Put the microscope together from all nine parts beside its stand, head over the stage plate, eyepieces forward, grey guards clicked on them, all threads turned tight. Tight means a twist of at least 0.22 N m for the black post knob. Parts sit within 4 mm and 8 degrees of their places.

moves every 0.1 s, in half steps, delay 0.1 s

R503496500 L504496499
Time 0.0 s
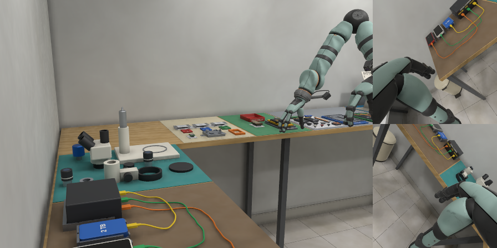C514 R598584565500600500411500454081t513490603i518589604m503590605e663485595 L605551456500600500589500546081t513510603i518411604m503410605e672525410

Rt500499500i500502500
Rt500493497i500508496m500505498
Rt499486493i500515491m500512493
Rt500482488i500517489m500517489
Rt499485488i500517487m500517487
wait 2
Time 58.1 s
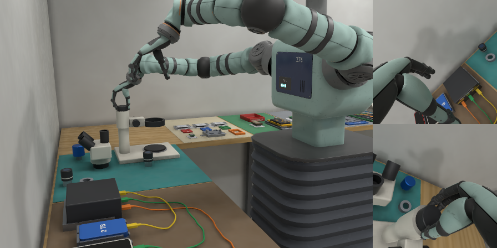C514 R431567596499600500403499526032t505513606i520557605m504560605e520530627 L472527493500600500596499529081t513510603i518411604m503410605e539488438

R510494504501536499500
R511494506501534499500t504513499m500488496
R513494507501522499500t492509499i497486495m500490497
R514494509500510500500
hold
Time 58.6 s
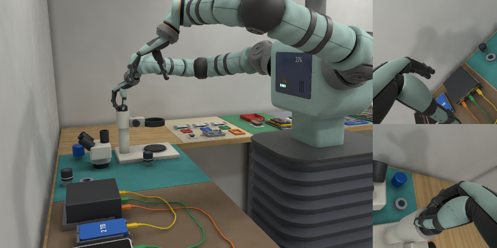C514 R430567595500600499412500548023t523521607i519553604m504560605e517530624 L471528492501600500596499529081t513510603i518411604m503410605e539488438

hold
R515494510503516500500
R515494510503530500500
R514494512501534499500
R515494513500532500500
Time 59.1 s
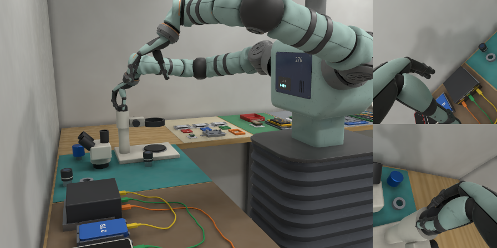C514 R430567594499600499418500557024t519520607i519553604m504561605e515530622 L471528492501600500596499529081t513510603i518411604m503410605e539487438

R518494513500522500500t497508499
hold
R519494515503504500500
hold
hold
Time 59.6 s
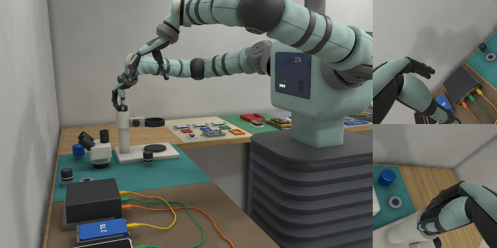C514 R430567594499600499427500568025t516520607i519552604m504562605e513530620 L471528492501600500596499529081t513510603i518411604m503410605e539487438

R518494513501518499500
R519494515501530499500
R519494515501534499500
R519494515501534499500t501523490i497477494m499471495
R521496513501524499500t502525488i496470491m499468494
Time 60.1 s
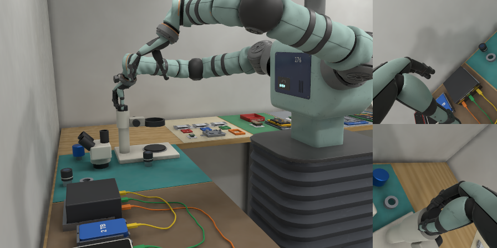C514 R430567594499600499438500579024t514520607i519551604m505562605e511530616 L471528492501600500596499529081t513510603i518411604m503410605e539487438

hold
Rm503468489
hold
R527500505499506499500i495477488
R527500505497516497500
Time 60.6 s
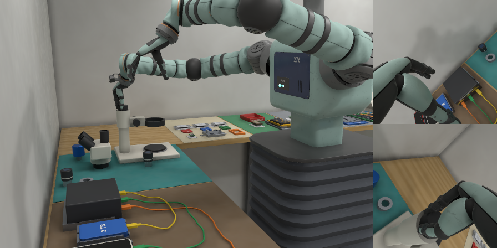C514 R429566596499600501446499584021t513516605i519543606m504557610e510530614 L471528493501600500596499529081t513510603i518411604m503410605e539487438

R527502505497528497500
R525502503497534497500
R525502503497534497500
R527504502496522498500t502524491
Rt499518493m500473489
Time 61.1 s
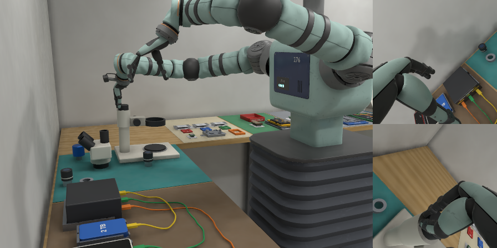C514 R429566596499600501465499594009t517525603i518537604m504556610e506529609 L471528493501600500596499529081t513510603i518411604m503410605e540487438

hold
hold
R530504499497516497500
R530504499497530497500
R530506499497534497500
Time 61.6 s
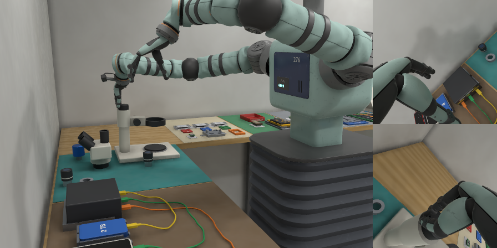C514 R429566596499600501472499596008t517526603i518537604m505556610e506529607 L471528493501600500596499529081t513510603i518411604m503410605e540487438

R530506496496532498500
R516488499501496501500
hold
hold
hold
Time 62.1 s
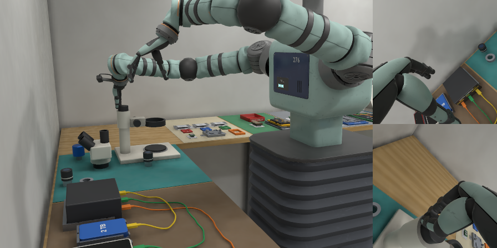C514 R428566597499600502481498598003t518527602i517534602m505550610e504529604 L471528493501600500596499529081t513510603i518411604m503410605e540487438

R520490495
hold
hold
L514494498
hold
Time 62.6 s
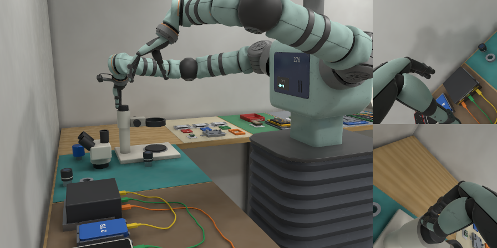C514 R428566597498600502481498598003t518527603i517534602m505551610e504529604 L471528493501600500596499529081t513510603i518411604m503410605e540487438

Rt498515494i498489493m499480489
Rt497503499i500504501m499494495
Rt495484502i502527505m498517498
Rt495475502i501538504m498524497
Rt495472501i501543501m498524495
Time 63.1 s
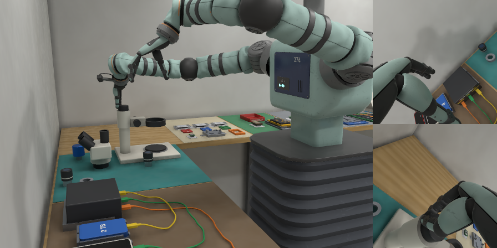C514 R428566596499600501481499598008t518526603i517538603m506556609e504529604 L471528493501600500596499529081t513510603i518411604m503410605e540487438

Rt497481500i499539497m498518495
Rt499492500i499516498m499508498
Ri499503500
R497502494499496499500i500496501m500499501
R512500492499486499500t500501500
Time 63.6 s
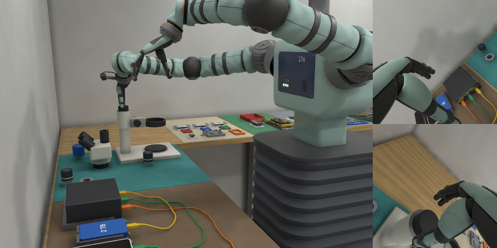C514 R431565597499600501481498598070t512499605i518583605m503580605e504529603 L473527493500600500596500529081t513510603i518411604m503410605e539488439

R526498492499476499500
R531496495499472499500
R526496495499472499500
R513498496499470499500
R503498497499460499500
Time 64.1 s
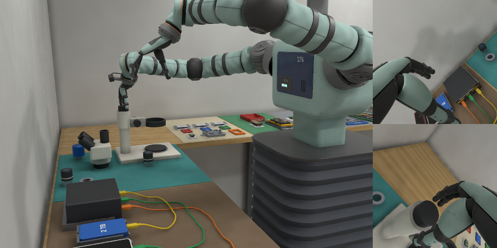C514 R435566595500600500461500592066t512500605i518579605m503579605e508530612 L472527493500600500596500529081t513510603i518411604m503410605e539488438

R501498499499444499500
R503496497499430501500
R504494499499424501500
R506494500499428501500
R504494499499444501500
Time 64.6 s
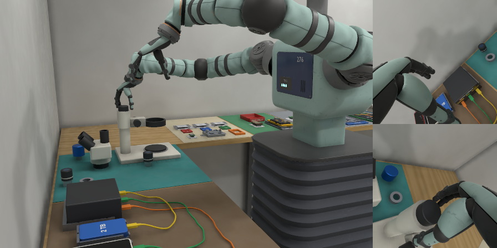C514 R435566595501600500418501557066t512500605i518579605m503579605e517531623 L472527493500600500596500529081t513510603i518411604m503410605e539488438

R501496499499462501500
R501498499500482500500
hold
hold
R504496499500500500500
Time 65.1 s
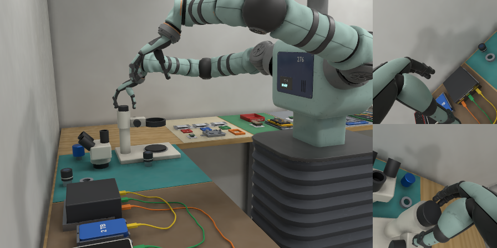C514 R435566595500600500405501530066t512500605i518579605m503579605e521531628 L472527493500600500596500529081t513510603i518411604m503410605e539488438

R501496501t500503500i500495500m500496500
R494500503t500504500i500494500m500495500
R491502503t500504500i500494500m500495500
R496500501t500504500i500494500m500495500
Rt500504500i500494500m500495500
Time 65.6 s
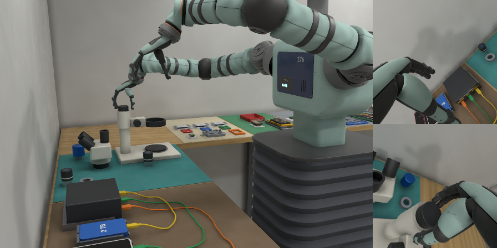C514 R434567596501600499405501530058t513503605i518573605m503575605e520531627 L472527493500600500596500529081t513510603i518411604m503410605e539488438

Rt500504500i500495500m500495500
Rt500504500i500495500m500495500
Rt500504500i500495500m500495500
Rt500504500i500495500m500495500
Rt500504500i500501500m500495500
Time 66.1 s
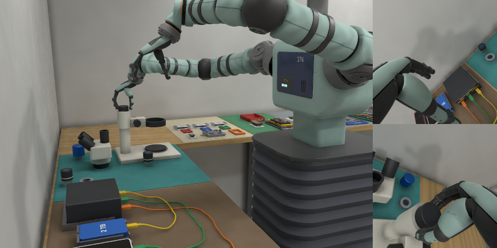C514 R433567596501600500405501530046t513508605i518566605m503568605e520531627 L472527493500600500596500529081t513510603i518411604m503410605e539488438

Rt500504500i500501500m500495500
Rt500504500m500495500
Rt500505500m500499500
Rt500505500
Rt500505500
R503496497500506500500t501508499i500494500m500496499
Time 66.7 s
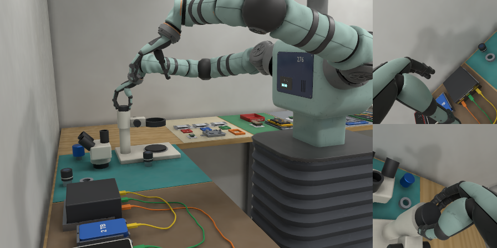C514 R433567596501600500405501530037t513515605i518567605m503564606e520531627 L472527493500600500596500529081t513510603i518411604m503410605e539488438

R501496499500522500500t501518496i499487498m500491498
R501496499501538501500t503528491i499480496m500487496
R503496497501544501500t503528490
R503496500500540500500t506530490i499481495m500486496
R504494502500524500500
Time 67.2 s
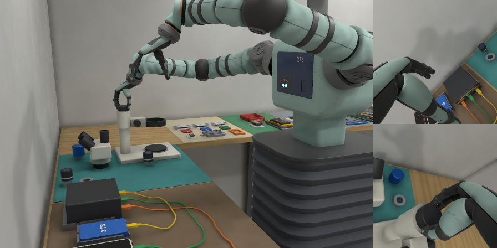C514 R433567595500600500416500555033t507517604i518562605m503563605e517532623 L472527492500600500596500529081t513510603i518411604m503410605e539488438

Rt511530490i499484495m500485495
R506494500t512530490i498484496m501486496
hold
R504494499500506500500
R504494499500516500500t512530490
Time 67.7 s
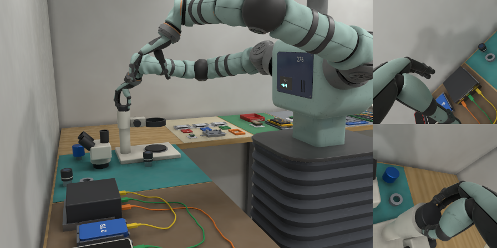C514 R433567596500600500420500560032t508518604i519562605m503562605e516532622 L472527493500600500596500529081t513510603i518411604m503410605e539488438

R503494497500524500500
R503494497501528499500
R503494497501526499500t514530490
R503494497500516500500
Rt517530489i498483495m500488496
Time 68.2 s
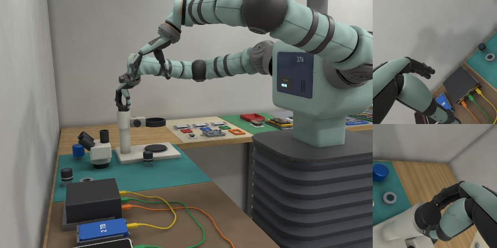C514 R433567596500600500433500574030t505519604i519562605m504561605e513532618 L472527493500600500596500529081t513510603i518411604m503410605e539488438

hold
Rt519530489
R503494497499506499500
R503494497499514499500
R500494497500522500500t520530489i497482495
R500494497500524500500
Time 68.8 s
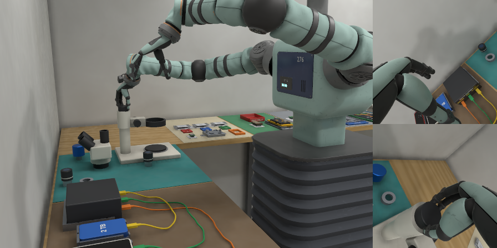C514 R433567596500600500437500578030t507518604i520562605m503561605e512532618 L472527493500600500596500529081t513510603i518411604m503410605e539488438

R503494497499522499500
hold
hold
R503494497500506500500
hold
hold
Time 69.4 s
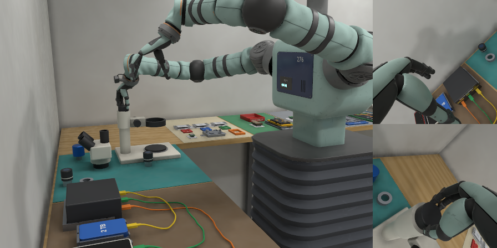C514 R433567596500600500445500584030t506518604i520561605m504561605e511532615 L472527493500600500596500529081t513510603i518411604m503410605e539488438

Rt514521495i497488497m500492498
Rt504505500i499497500m500498500
Rt500499500i500501500m500501500
Rt501499500i500502500m500501500
Rt502498500i500502500m500502500
R504492499t502498500i500502500m500502500
R504478499500498500500t503492500i499507500m500506499
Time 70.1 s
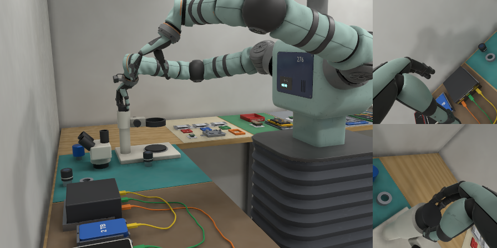C514 R433567596500600500447500585036t505516604i520564605m504564606e510532614 L472527493500600500596500529081t513510603i518411604m503410605e539488438

R504464499501492501500t505487500i499514500m500511499
R506468494503478506500t506489500i498513500m500511499
R507482490505464509500t505494501i498506500m500506500
R507488490508458512500t503499500i498499500m500501500
R507492490508456512500i499496500
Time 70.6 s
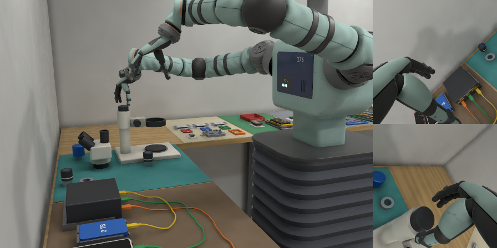C514 R434561594495600502431495572060t511504604i518577605m504575605e513531618 L472527493500600500596500529081t513510603i518411604m503410605e539488438

R509494489508456509500t501501500
R509494489508456509500
R507494490510456510500
R507494490511458509500
R507494490513458507500
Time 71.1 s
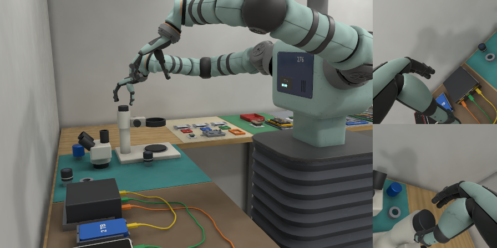C514 R435560592484598507409482536057t513505604i518574605m504574605e520530628 L472527493500600500596500529081t513510603i518411604m503410605e539488438

R506494489513458507500
R506494489514458509500
R507496490515458507500
R509494489517458506500
R509494489517458506500
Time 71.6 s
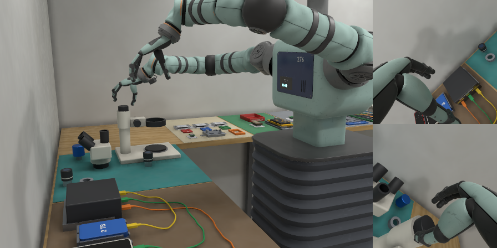C514 R435560590473595512404473494057t513505604i518574605m504574605e526528634 L472527493500600500596500529081t513510603i518411604m503410605e539488438

R507494490518458505500
R507494490518458505500
R507496490518460505500
R507496490521460505500
R506494489523460503500
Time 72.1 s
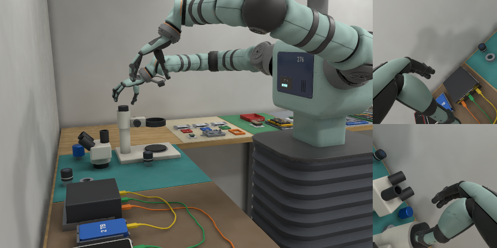C514 R436559587463591516416474453056t513505604i518574605m504574605e530524637 L472527493500600500596500529081t513510603i518411604m503410605e539488438

R507494490520464503500
R506494494513478502500
R503496497
hold
hold
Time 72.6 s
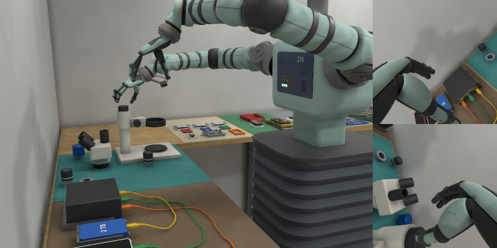C514 R437559586457589518428479433056t513505604i518574605m504574605e531521637 L472527493500600500596500529081t513510603i518411604m503410605e539488438

R506494494510484502500
R507494490521466502500
R507494490525462503500
R506496489525462503500
R506496489527464502500
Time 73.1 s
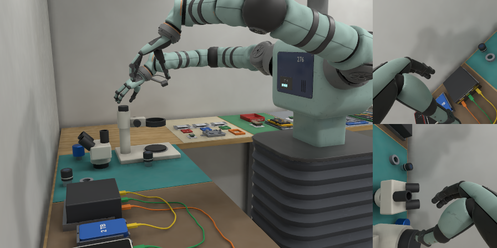C514 R437558585451585521446490416056t513505604i518574605m504574605e530519637 L472527493500600500596500529081t513510603i518411604m503410605e539488438

R509494489528464501500
R507494490530464502500
R506494489530466502500
R507496490530466499500
R509494489530466499500
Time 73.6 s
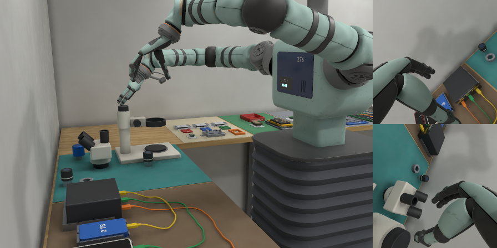C514 R438558582442577525478514404056t513505604i518574605m504574605e527519635 L472527493500600500596500529081t513510603i518411604m503410605e539488438

R506494489533468499500
R506496489533468499500
R507496490533468499500
R507494490534470501500
R506494489535472499500
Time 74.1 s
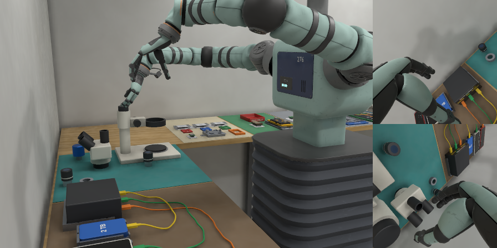C514 R439557580434569528508544410056t513505604i518574605m504574605e522519631 L472527493500600500596500529081t513510603i518411604m503410605e539488438

R507494487535472497500
R507494490535472497500
R507496490537472498500
R507496490537474498500
R506496489537476498500
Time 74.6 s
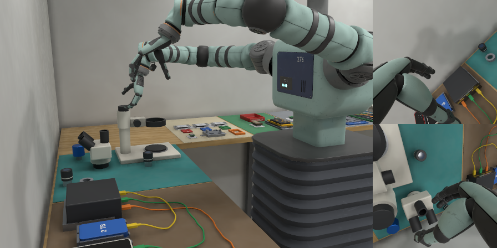C514 R440557577427560531531571436056t513505604i518574605m504574605e517518626 L472527493500600500596500529081t513510603i518411604m503410605e539488438

R506494489537476498500
R504496490537478498500
R500500494528484498500
R497502497520488498500
R499500499513494499500
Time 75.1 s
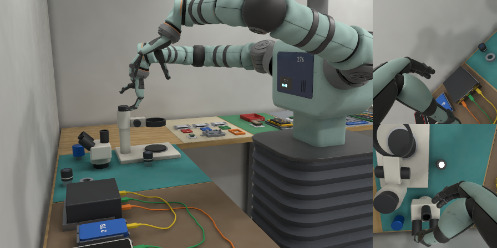C514 R439557576421552534542585468056t513505604i518574605m504574605e512517619 L472527492500600500596500529081t513510603i518411604m503410605e539488438

R500498500506498500500
hold
hold
hold
B504499500
B515497498
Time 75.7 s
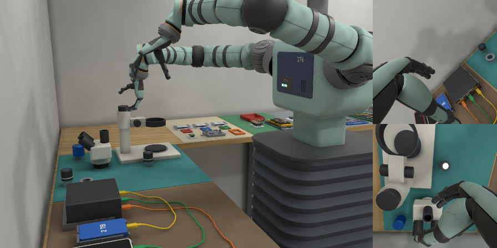C514 R439557576421551534543586472056t513505604i518574605m504574605e511517618 L472527493500600500596500529081t513510603i518411604m503410605e539488438

B528494497
B537493496
B536493496
B527495497
B512497499
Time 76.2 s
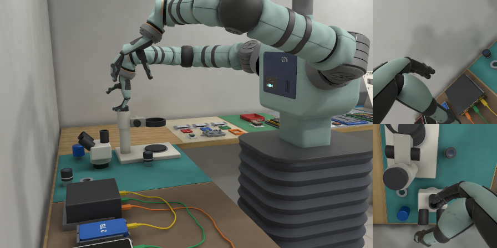C514 R424557576421551535543586472056t513505604i518574605m504574605e497518617 L456528493501600500596499528081t513510603i518411604m503410605e523488438

hold
hold
hold
hold
hold
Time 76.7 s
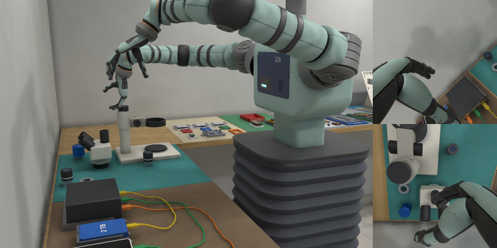C514 R424555577421550535542586471056t513505604i518574605m504574605e494517618 L457526493499600500596501528081t513510603i518411604m503410605e521487437

hold
hold
hold
hold
R509474497504498502500t500503500i500498500m500497500
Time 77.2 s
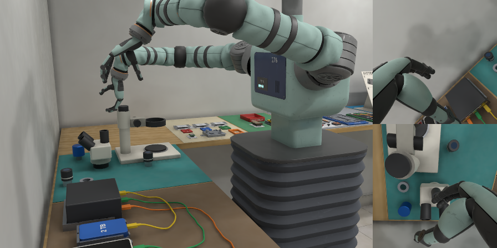C514 R421557576421551535543586472056t513505604i518574605m504574605e494517618 L453528493501600500596499528081t513510603i518411604m503410605e520488437

R503462494510494499500t500505500i500497500m500498500
R500470492521488496500t501518499i500489500m500494500
R502486490533484497500t500503500i500499500m500499500 L497500497
R507504490538482497500t500498500i500501500m500499500
R512516489540482495500i500504500
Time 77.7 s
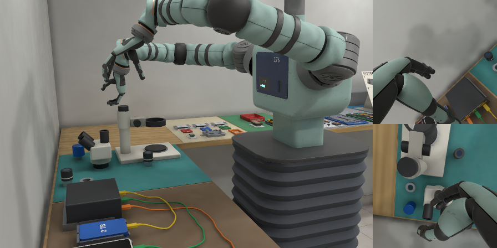C514 R422551575419546536546588489040t513516604i518567606m504570605e492514614 L453527493500600500596499528081t513510603i518411604m503410605e520488438

R512522489540484495500
R510528490540484495500
R509534489540484495500
R507534487543486495500
R506534489543486495500
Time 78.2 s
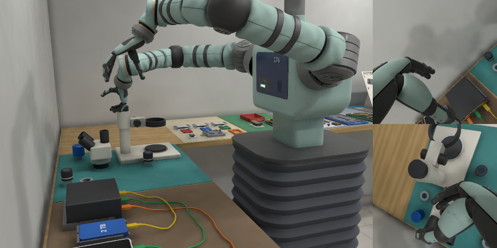C514 R424559573415536538548582530050t513508604i518571606m504570605e487518607 L454527493500600500596500528081t513510603i518411604m503410605e520488438

R507532490541486494500
R510532490541488494500
R510534490541490497500
R509534489541492497500
R509534489541492494500e488522450
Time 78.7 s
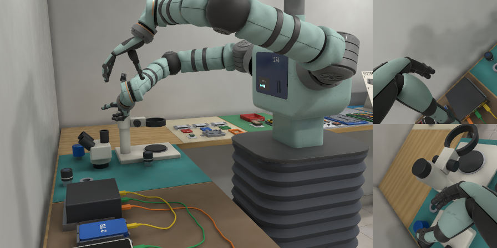C514 R425569570411524540546560565050t513508604i518571606m504570605e484524596 L454527493500600500596500528081t513510603i518411604m503410605e520488438

R509534489543492493500e487510443
R509534489543492493500e489504439
R507532490541494494500e490508432
R506530492540496495500e496514432
R500522494531496495500e500520448
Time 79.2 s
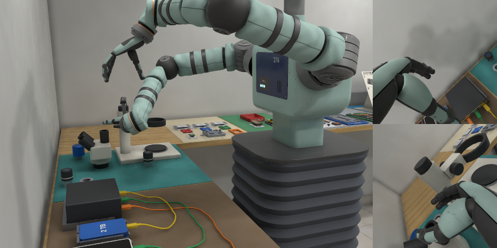C514 R426579568410513541543526587050t513508604i518571606m504570605e481527581 L454527493500600500596500528081t513510603i518411604m503410605e520488438

R497514497521498496500e504520466
R499508501511500497500
hold
R503498500
hold
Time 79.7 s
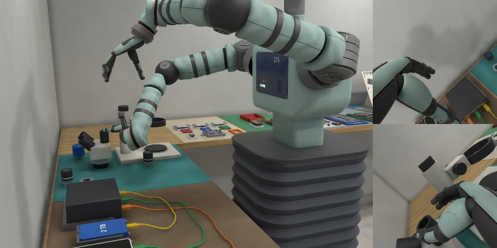C514 R425583567409508541542508590050t513508604i518571606m504570605e481530572 L454527493500600500596500528081t513510603i518411604m503410605e520488438

hold
R490504504
R477512511500498500500
R471518513
R469518513
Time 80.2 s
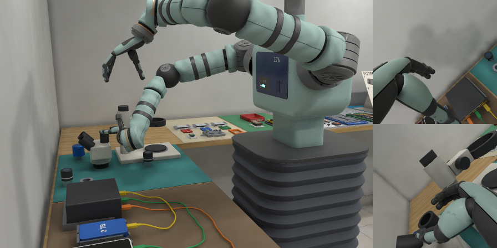C514 R421586569409508541541509591050t513508604i518571606m504570605e481533573 L454527493500600500596500528081t513510603i518411604m503410605e520488438

R469514513
R470512512
R474508511
R479502509
R480500511
